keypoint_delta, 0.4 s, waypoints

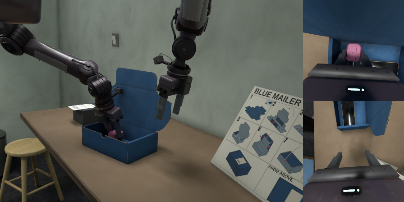R 62 239 860, -16 98 14, 64 0 77, 74. L -131 391 1079, 23 93 29, 76 0 -65, 43. Base. Camera 427, 1 23 97, 100 -4 0

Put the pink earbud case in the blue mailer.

R500500501501501499500501500 L499514501495499504508500492 B501500500
